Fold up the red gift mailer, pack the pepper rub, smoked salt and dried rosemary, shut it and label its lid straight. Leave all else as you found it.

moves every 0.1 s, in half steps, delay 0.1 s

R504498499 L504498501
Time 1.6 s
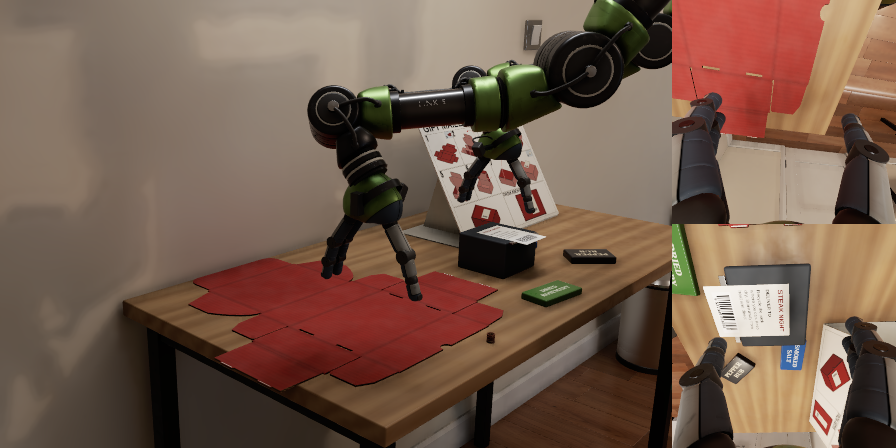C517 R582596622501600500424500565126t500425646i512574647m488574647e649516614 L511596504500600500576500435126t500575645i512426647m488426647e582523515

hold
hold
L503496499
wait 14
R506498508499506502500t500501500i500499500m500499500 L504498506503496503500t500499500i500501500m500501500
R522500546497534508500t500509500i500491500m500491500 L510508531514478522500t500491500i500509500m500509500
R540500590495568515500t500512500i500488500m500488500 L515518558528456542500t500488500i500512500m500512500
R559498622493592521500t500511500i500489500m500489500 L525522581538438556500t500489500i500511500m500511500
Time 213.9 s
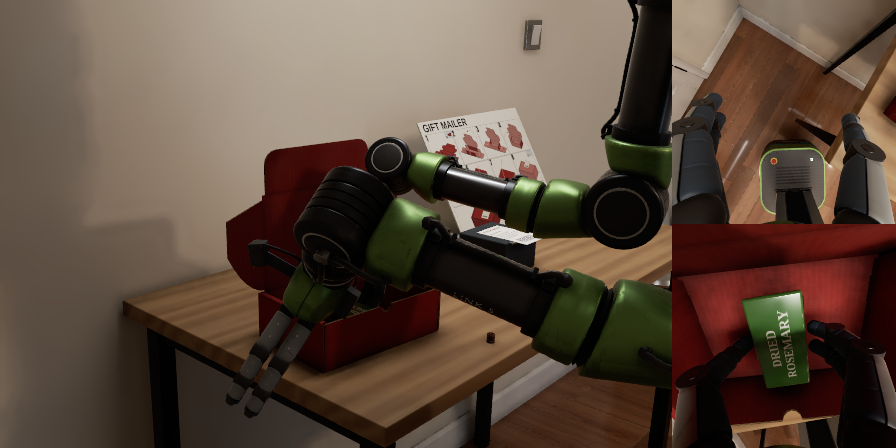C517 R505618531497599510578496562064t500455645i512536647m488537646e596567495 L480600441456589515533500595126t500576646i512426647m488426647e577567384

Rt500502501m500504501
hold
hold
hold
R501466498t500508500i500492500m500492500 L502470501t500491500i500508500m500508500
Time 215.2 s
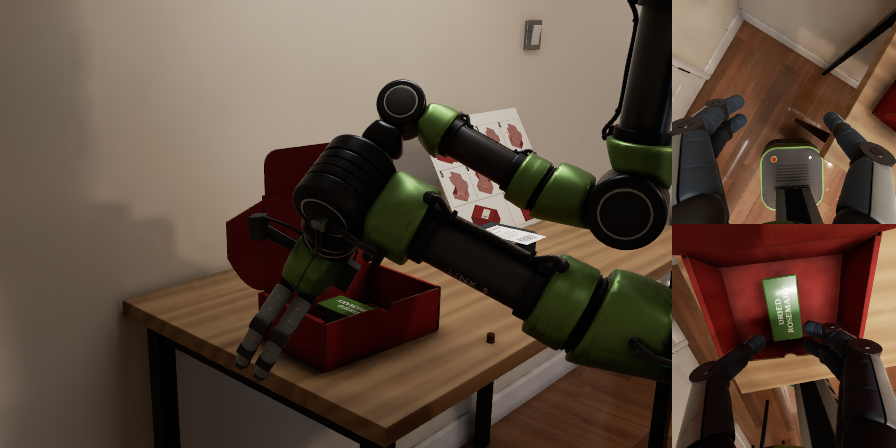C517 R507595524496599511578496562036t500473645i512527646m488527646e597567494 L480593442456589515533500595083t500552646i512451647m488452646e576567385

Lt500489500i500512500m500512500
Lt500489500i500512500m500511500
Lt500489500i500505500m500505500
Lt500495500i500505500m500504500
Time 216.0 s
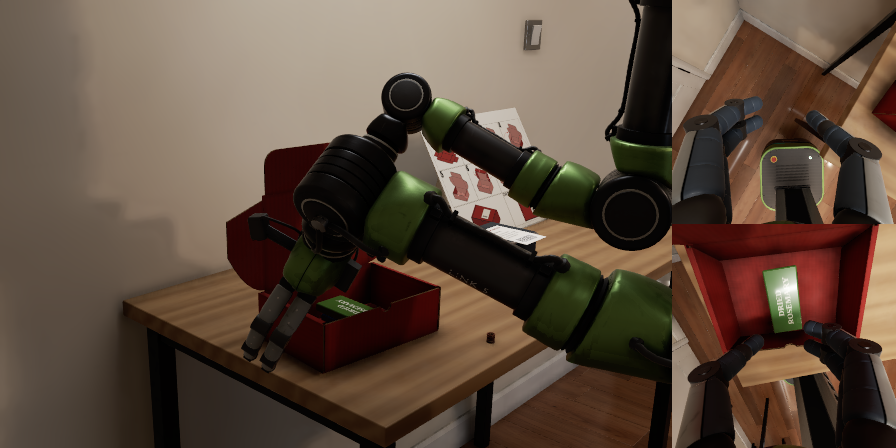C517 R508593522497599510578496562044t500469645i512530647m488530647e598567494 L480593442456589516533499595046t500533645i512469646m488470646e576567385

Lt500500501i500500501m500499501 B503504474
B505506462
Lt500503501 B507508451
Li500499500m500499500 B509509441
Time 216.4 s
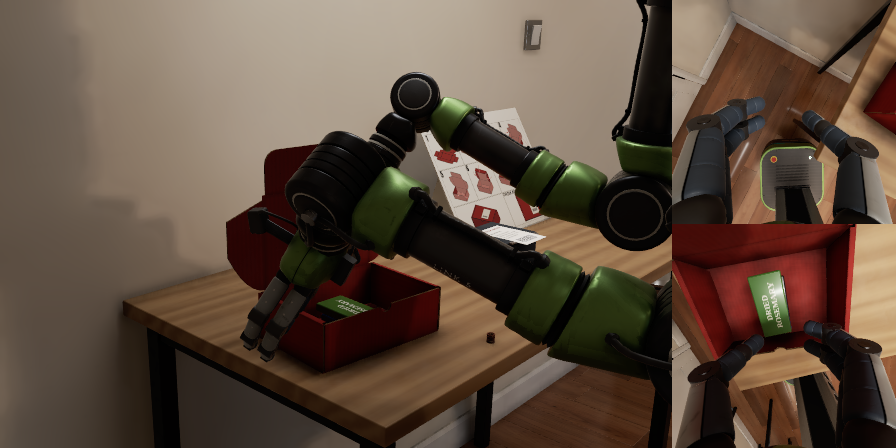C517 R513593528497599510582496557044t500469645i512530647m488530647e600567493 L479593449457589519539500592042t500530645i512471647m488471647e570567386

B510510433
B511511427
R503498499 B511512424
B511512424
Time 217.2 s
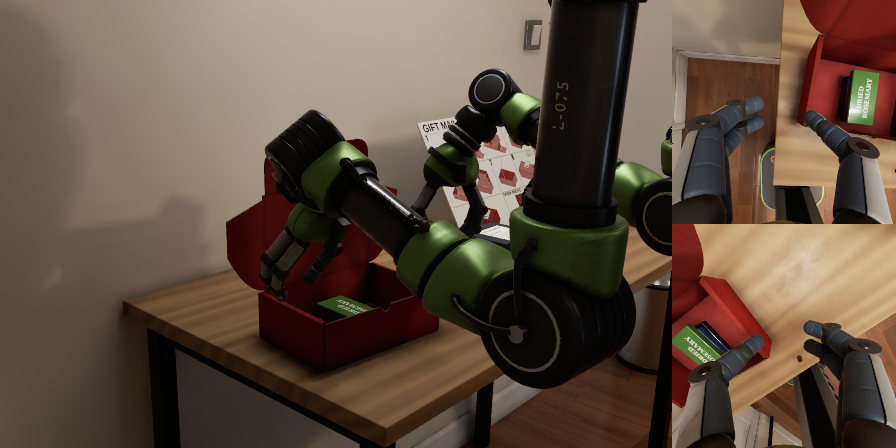C517 R548593552502599511598496518044t500469645i512530647m488530647e613567485 L485593495469589534573500568044t500531646i512470647m488470647e542567400

B507507453
B505505465
B503504477
B501502489
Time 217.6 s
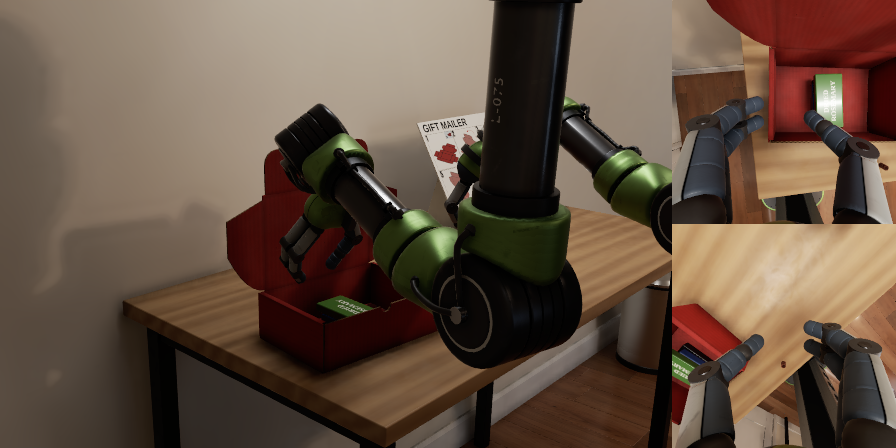C517 R562593557503599510600496504044t500469645i512530647m488530647e617567481 L491593510474589538582500557044t500531646i512470647m488470647e534567407

hold
hold
hold
hold
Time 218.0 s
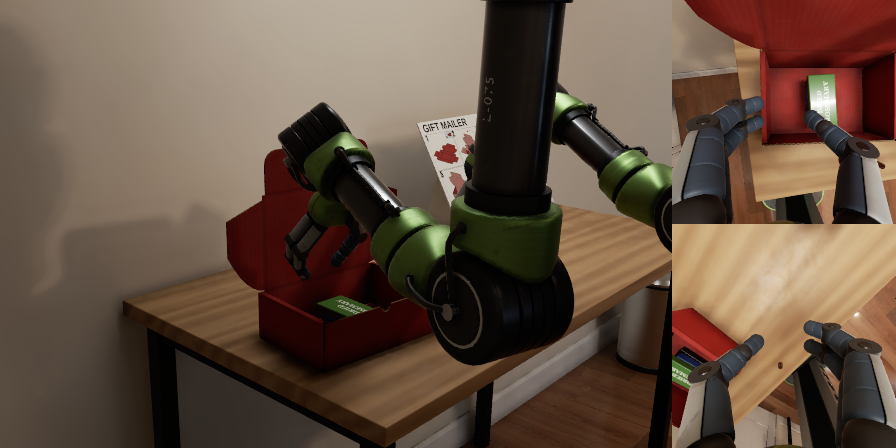C517 R564593558503599510600496502044t500469645i512530647m488530647e617567480 L492593511475589539584500555044t500531646i512470647m488470647e533567408

hold
R501492498e500494500 L501492498e500494500
R501478498e500480500 L501478498e500480500
R501462498e500462500 L501462498e500462500
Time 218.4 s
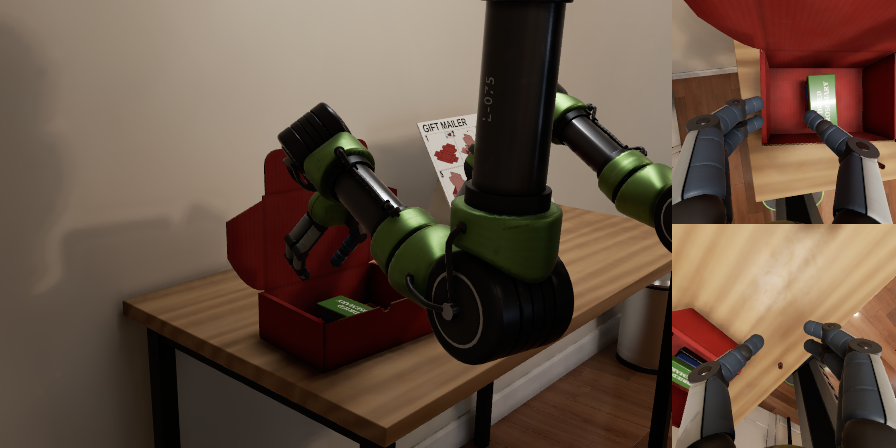C517 R564593558504599510600496502044t500469645i512530647m488530647e617567481 L492593511475589539584499555044t500531646i512470647m488470647e533567408

R501446498e499450502 L501446498e499450502
R501432498e498446506 L501432498e499446504
R501434498e499446504 L501434498e499446504
R501440498e499446502 L501440498e499446502
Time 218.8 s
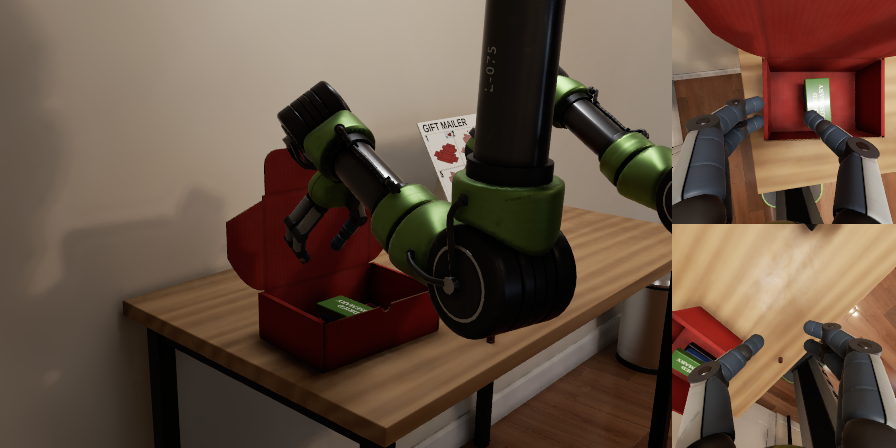C517 R564585558503599510600496502044t500469645i512530647m488530647e617560481 L492585511475589539584500555044t500531646i512470647m488470647e533560408

R501444498e499446502 L501442498e499446502
R503446499e500446500 L503444499e500446500
R503444497e500446500 L503444499e500446500
R503444497e500446500 L503446499e500446500
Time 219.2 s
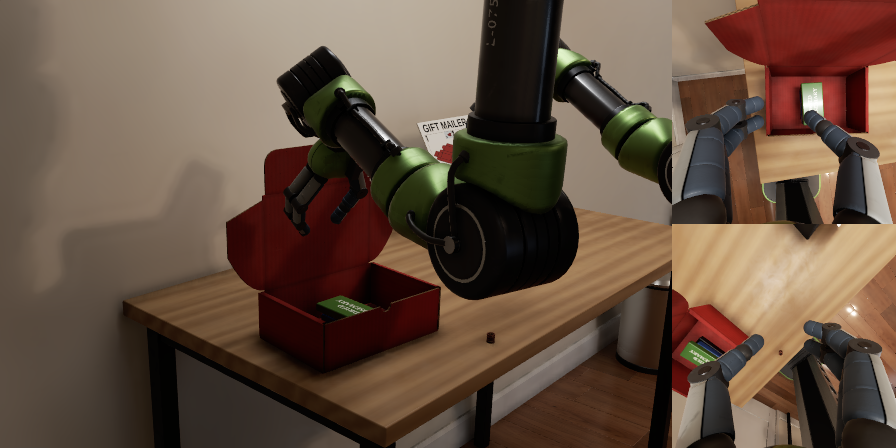C517 R564575558504599510600496502044t500469645i512530647m488530647e617551481 L492575511475589539584499555044t500531646i512470647m488470647e533551408

R501446498e500446500 L501446498e500446500
R501450498e500446500 L501450498e500446500
R501462498e501448496 L501462498e501448496
R501476498 L501478498
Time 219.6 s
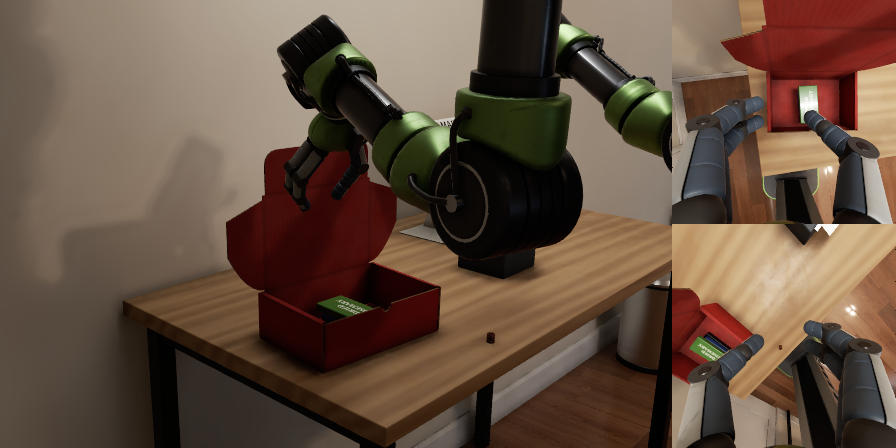C517 R564567558503599510600496502044t500469645i512530647m488530647e617542481 L492566511475589539584500555044t500531646i512470647m488470647e533542408

hold
R501496498
hold
hold
R472518526511468510500 L451520495505508504500
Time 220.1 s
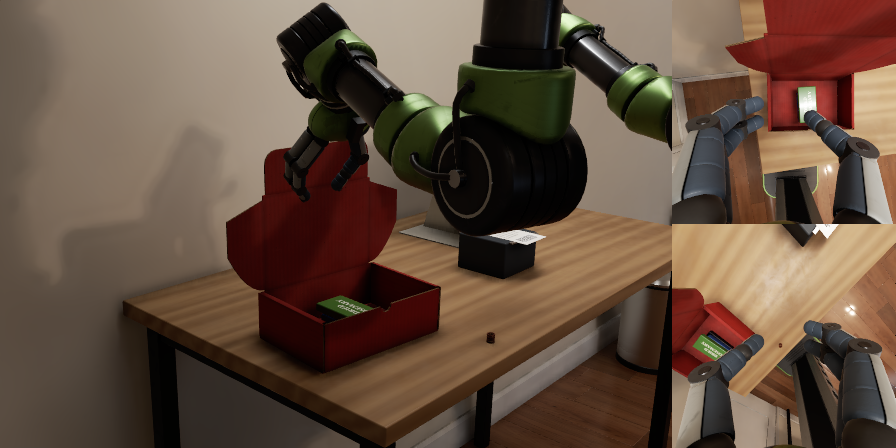C517 R564564558504599510600496502044t500469645i512530647m488530647e617538480 L492563511475589539584499555044t500531646i512470647m488470647e533538408

R441540553521438518500 L403542491510516508500
R418558575529414525500 L364562490514524509500
R408564582531406528500 L349566489516528510500
R408564582532402530500 L343564487511536506500
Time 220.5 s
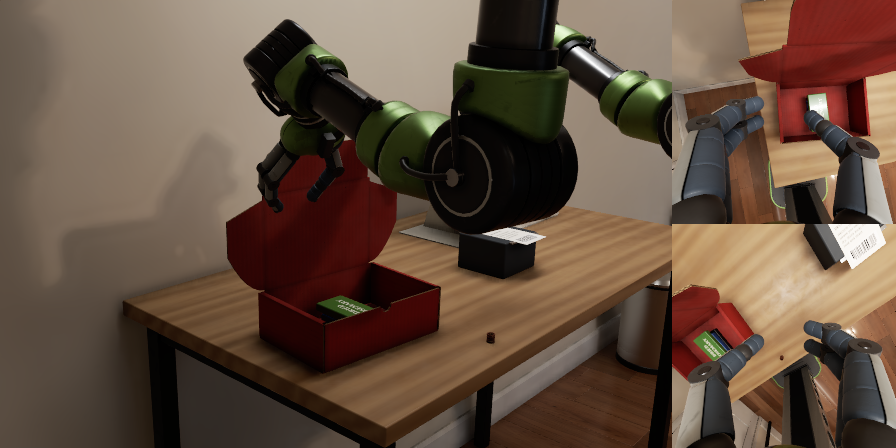C517 R557569565492598518596502528044t500469645i512530647m488530647e615537485 L480569511475586544587500549044t500531646i512470647m488470647e531538411

R409558572532402530500 L354554487507546505500
R420538542530400530500 L411530500506566502500
R430516507528400529500 L477512517506582502500
R439498474525400526500 L520512534504570501500
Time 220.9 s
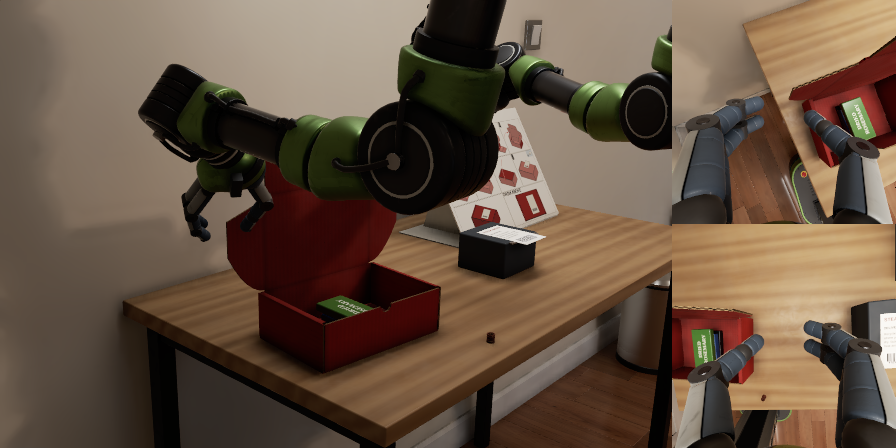C517 R541579577465591523565506576044t500469645i512530647m488530647e609535500 L457579510486583554597500525044t500531646i512470647m488470647e516535422

R446494455522406522500 L533526544502544501500
R451508459516432516500 L526542545
R452528473 L516550544
R453542488 L506540530500502500500
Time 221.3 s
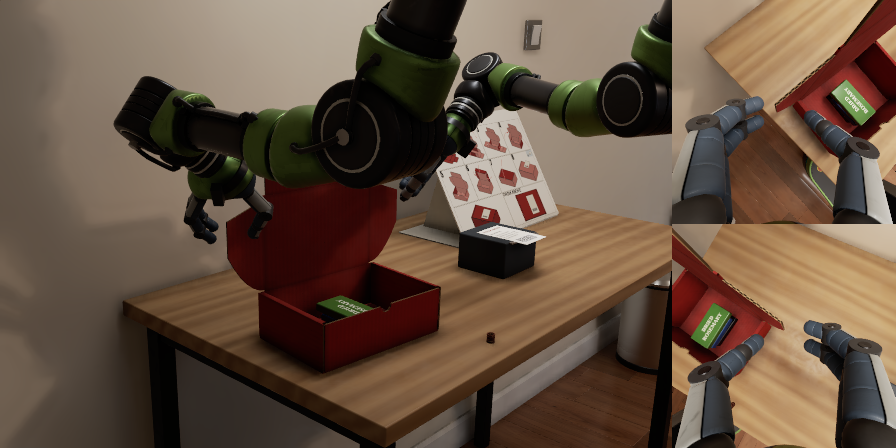C517 R530580572444582510517500599044t500469645i512530647m488530647e604532507 L460583517503582558600500494044t500531646i512470647m488470647e507532430

R457548496
R471536498
L503500499
hold
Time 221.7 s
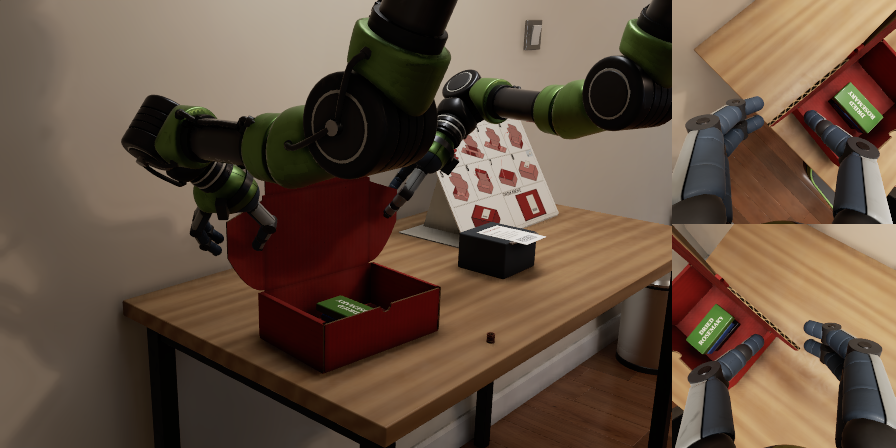C517 R523587571443582507511500599044t500469645i512530647m488530647e600530510 L461588521504582557600500493044t500531646i512470647m488470647e506530433

hold
hold
hold
hold
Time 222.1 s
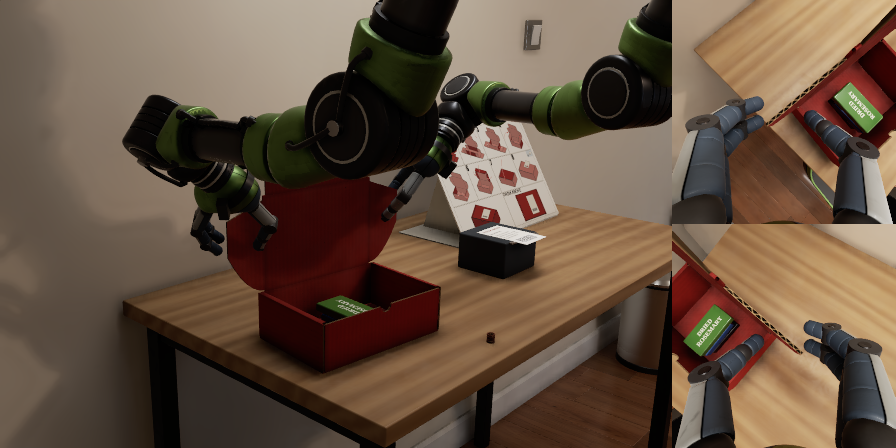C517 R523588571442581507511499599044t500469645i512530647m488530647e600530510 L461588520504582558600500493044t500531646i512470647m488470647e506530432

hold
R502498501
hold
hold
hold
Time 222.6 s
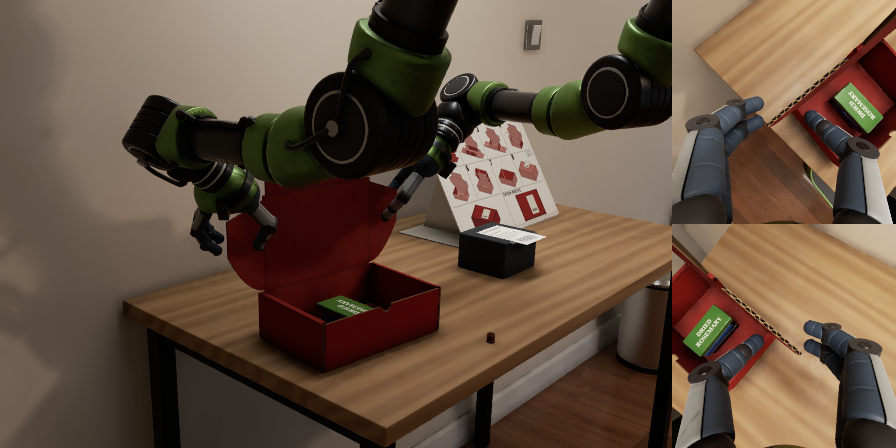C517 R522588571442581507511499599044t500469645i512530647m488530647e600530510 L461588521504582558600500493044t500531646i512470647m488470647e506530433

Rt500504500i500495500m500496500 Lt500495500i500505500m500504500
Rt500505500m500495500 Lm500505500
R503498497t500505500i500495500m500495500 Lt500495500i500506500m500505500
Rt500505500i500495500m500495500 L503498499t500495500i500506500m500505500
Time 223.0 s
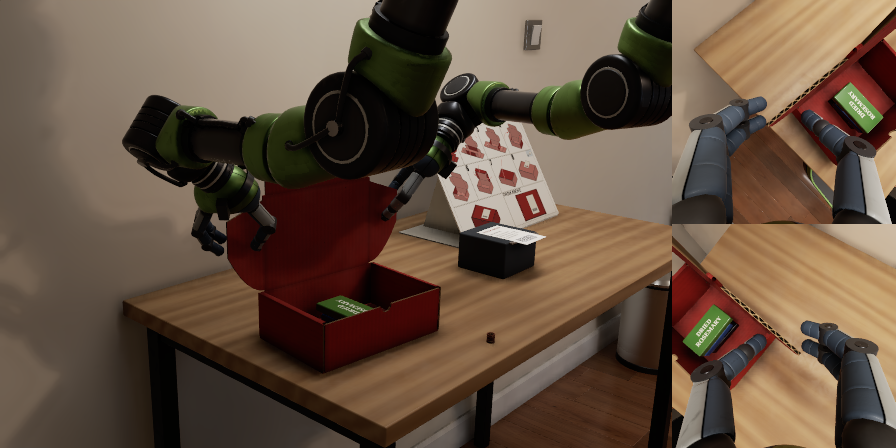C517 R523588571443582507511499599036t500472645i512526647m488526647e600530510 L461588521504582558600500493036t500527646i512474647m488474647e506530433

Rt500505500i500495500m500495500 Lt500495500i500506500m500505500
Rt500505500i500495500m500495500 Lt500495500i500506500m500505500
Rt500505500i500495500m500495500 L503498499501502503500t500495500i500506500m500505500
R503500499t500505500i500495500m500495500 Lt500495500i500506500m500501500
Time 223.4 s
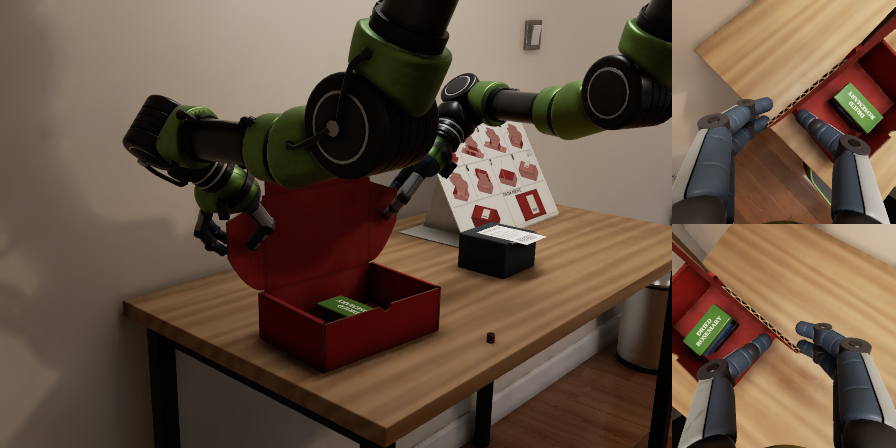C517 R523588571442582507511499599025t500478645i512520647m488521647e600530510 L461588521504582558600500493025t500521646i512480647m488478647e506530432

Rt500505500i500495500m500495500 Lt500495500i500506500
R503500497t500505500i500495500m500495500 Lt500495500i500506500
Rt500505500i500495500m500498500 L503500499t500495500i500506500
Rt500499500i500495500m500500499 Lt500495500i500506500
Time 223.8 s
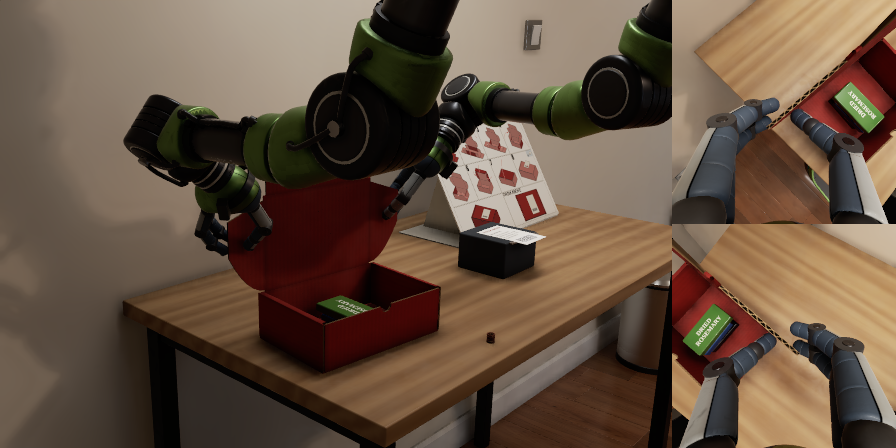C517 R523588571442581507511499599015t500483646i512515647m488517647e600530510 L461588521504581558600501492015t500515646i512487647m488479647e506531432

R503498497t500499500i500495500 L503500497t500494500i500506500
R505498493500502500500i500494500 L506498496500498500500t500500499i500506500
R508498490500504500500i500494500 L507498492500496500500t500492496i500506497m500508498
R509498486500506500500t500501500i500497500 L510498489500494500500t500484492i500511494m500515495
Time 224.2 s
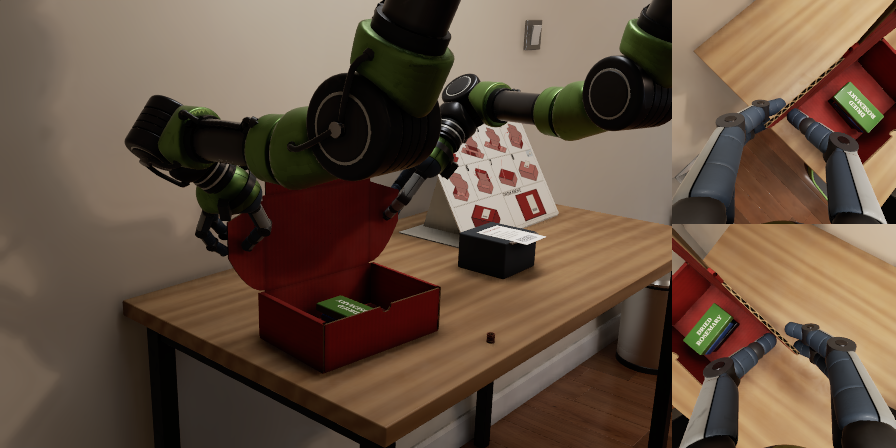C517 R523588570443582507512499599013t500483646i512509647m488517646e600530510 L462588520503582558600501493009t500512646i512494647m488478647e506531432

R510498482500508500500t500510496i500494497m500493498 L514498486500492500500t500483492i500510494m500516495
R512498479500510500500t500517493i500490494m500488496 L518498485502490501500t500483491i500510494m500516494
R509498474500518500500t500516492i500490494m500487495 L526498486502484501500t500482490i500513493m500517493
R506500466500526500500t500513493i500492495m500485494 L532498486500476500500t500480488i500515491m500518492
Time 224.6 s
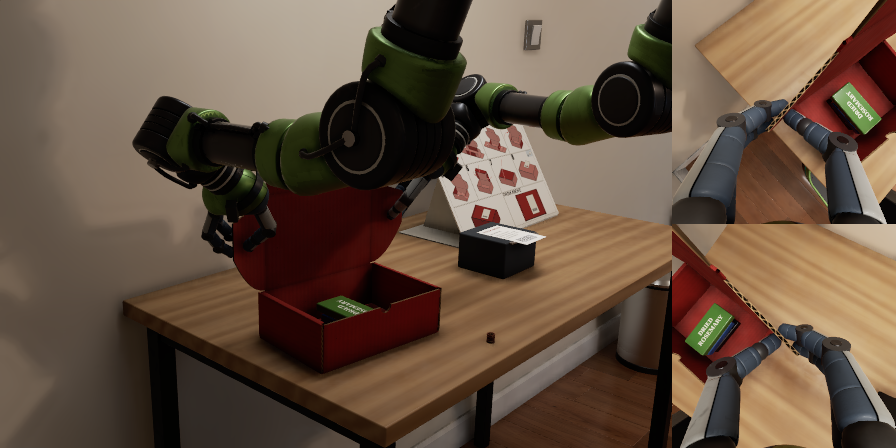C517 R525588568443582510517499599002t500489643i512502644m488516646e602532506 L464588519501581558600501497001t500508643i512497645m488483646e510532429

R501500460499538502500t500514493i500490495m500483493 L540500489501462498500t500478487i500518490m500520492
R497498454499550502500t500515492i500487493m500481492 L545500493501450498500t500478487i500520489m500520492
R493496455499558502500t500517491i500484491m500481491 L549498498503442499500i500521488
R486496455499562502500t500519489i500481489m500481491 L549498505503438499500i500523487
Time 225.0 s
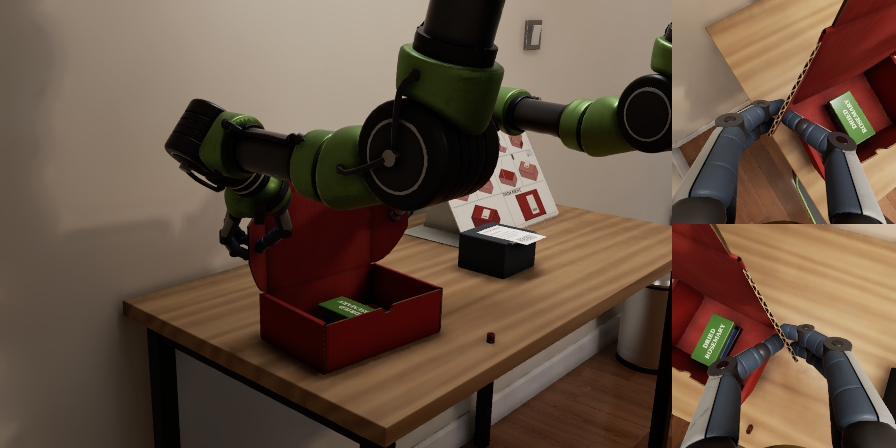C517 R525588562447582522538499592000t500492642i512503644m488511644e608535496 L469588517488582556598501519000t500505642i512495645m488487644e519536422

R481498457499564502500i500480488m500484492 L547498510503436499500i500524486m500515494
R475498462501564503500t500520489i500478487m500485493 L543500515503434499500
R470498466501564503500m500486494 L541500523503434499500
R468498470501562503500i500477487m500487495 L538500526503438499500i500526485m500512495
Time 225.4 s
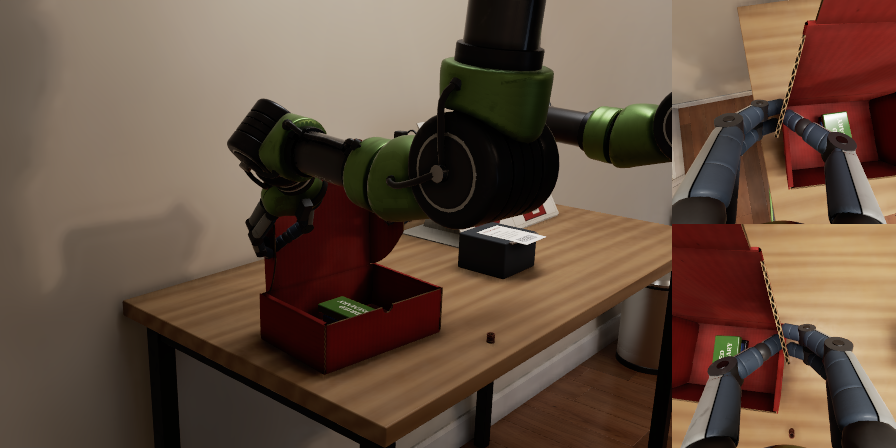C517 R523588557459582540569499573000t500492642i512505644m488508643e614537483 L476588518468581549584501554000t500505642i512494645m488490644e529537413

R474498478501544504500 L528500523503456499500
Ri500475486m500489495 L519500513502476501500
R491498495499508502500 Li500528484m500509496
hold
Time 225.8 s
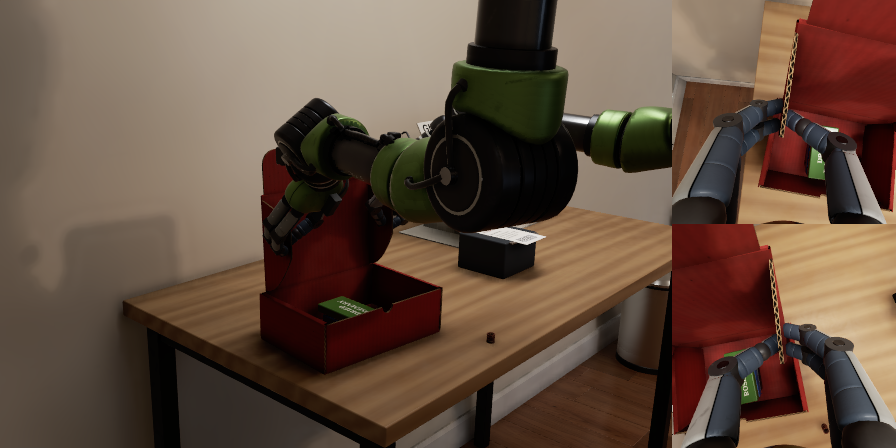C517 R519588554469581549584500554000t500492642i512505645m488507643e617538480 L479588521457581540569500573000t500506642i512493646m488491643e532538410

L504500501
Rt500520489i500474484
R498498495498492499500 L504500501499508497500
R494498494493484495500 L506498502494516494500
R498502489498480499500 L509502499499520497500t500479488i500529483
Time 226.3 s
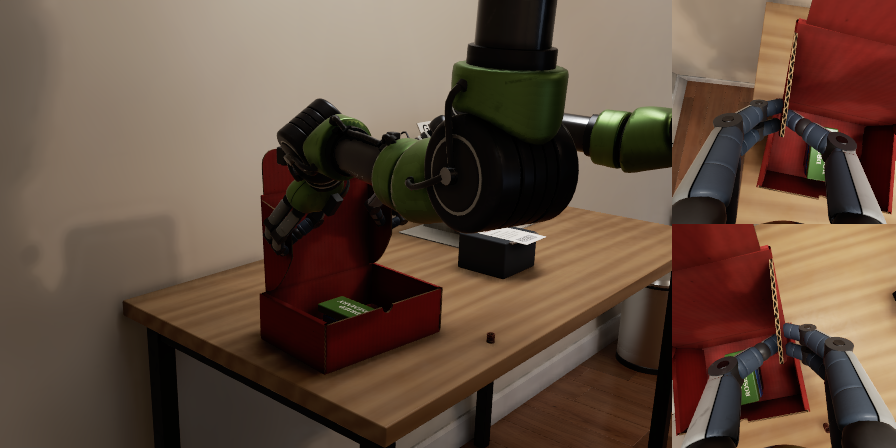C517 R519588554469582549584500554000t500492642i512505645m488506643e617538480 L479588521457581540569500573000t500506642i512493646m488491643e532538410

R505508479512484508500i500473483m500491496 L517508489510516508500
R515518469525490519500 L524518479522510521500i500530482m500507497
R521524463533494526500 L531524473532504528500
R523528464536496530500i500471482m500493497 L531530473536504530500
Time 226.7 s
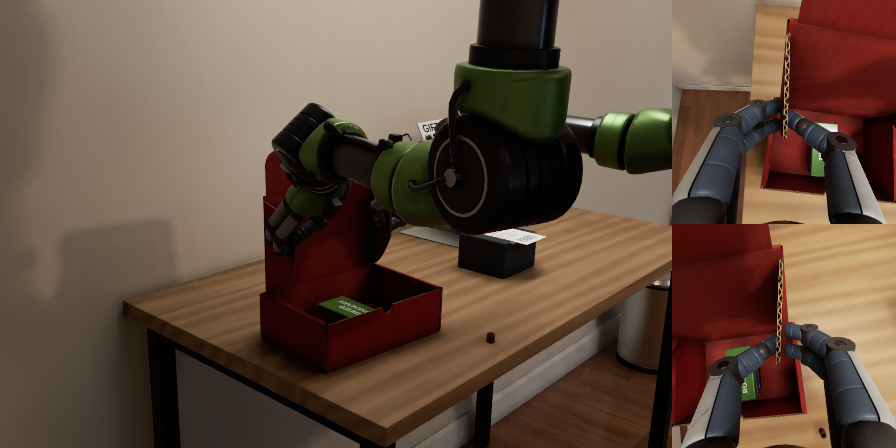C517 R520589552462578549580501560000t500492642i512507645m488505643e619538478 L480589520458578546574500567000t500506643i512492646m488492643e534538407

R523532466536498530500 L528532474538504530500
R519536471536498530500 L525536477536502532500
R518538472536498530500 L522538478536502532500i500531481m500506498
R517542474535498527500t500519489i500469481 L520540479534502531500
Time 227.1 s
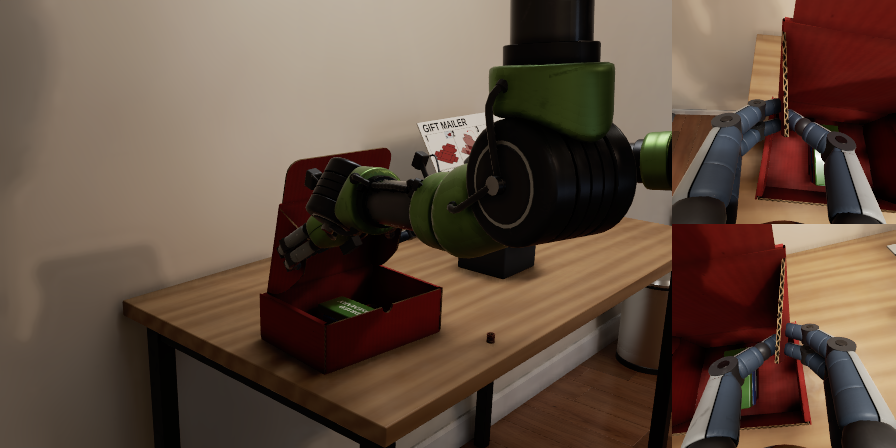C517 R523593547450559563579502561000t500492642i512508645m488506643e629537470 L485593516447558562575498567000t500506643i512491646m488492643e539537396

R516544478536498525500 L517542481532502528500
R513544481534498525500 L514542484530502530500
R510548482536498525500 L514544486532502530500i500532480m500505498
R510544489534500525500i500470482m500494498 L508542488532500530500
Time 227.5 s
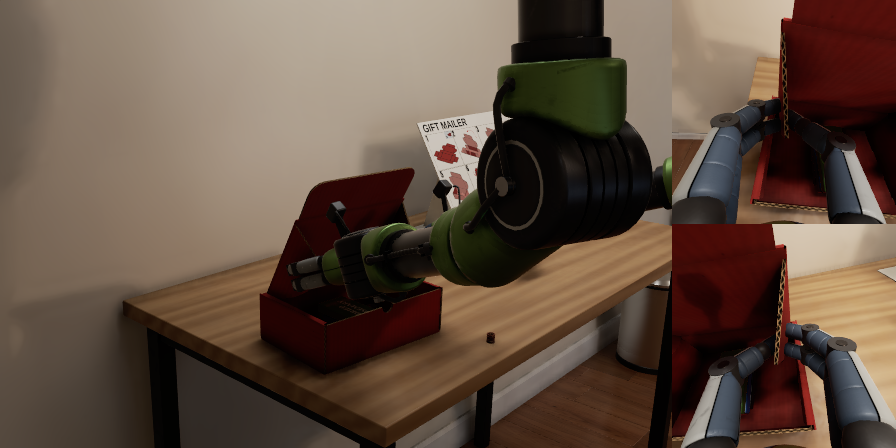C517 R526598544442537572579503562000t500492642i512507645m488505643e631536468 L487598512439536571575497566000t500506643i512491645m488492643e540536394

R513532498526500517500i500472484 L498528487i500531482
R513516507i500470482 L491514488512500513500
Rt500519490i500469481m500494497 L492504493t500480488i500532480
hold
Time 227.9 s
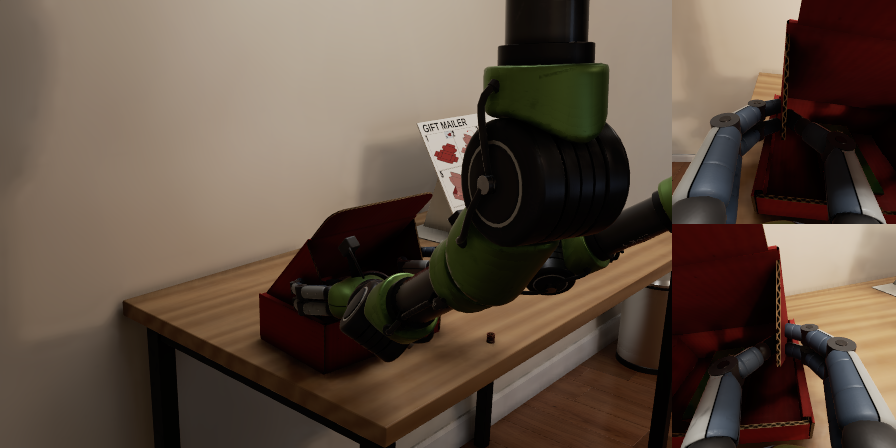C517 R528603543439518577579504562000t500492642i512506644m488506644e628537471 L488603510436518574575497566000t500505643i512492645m488491644e538537398

R500502500 L500500500499500502500
hold
hold
Rt500518490i500474484
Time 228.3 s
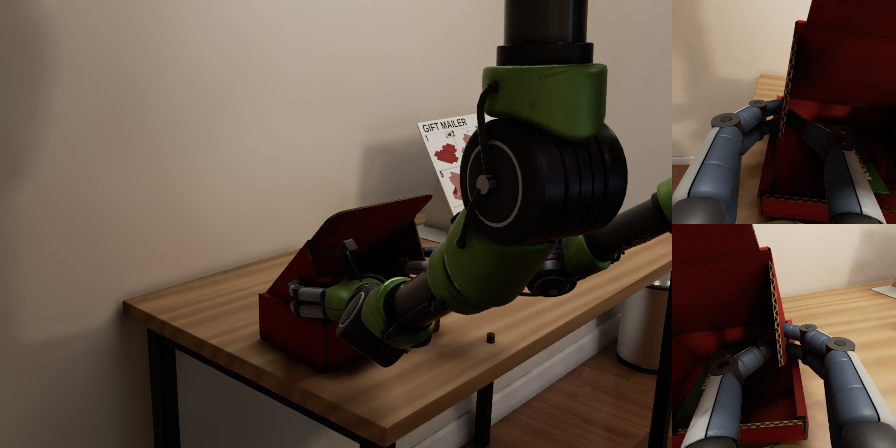C517 R529603544439518577578503562000t500492643i512505644m488507644e627537471 L487603509435517574575497566000t500506643i512492645m488490644e538537398

R499502497t500509496i500486493m500496499
R501500496t500499500i500499500m500501500
R502500494t500498500i500501500m500502500
R505498493501498498500t500497500i500502500m500503500
R516492480493488491500t500497500i500503500m500503500
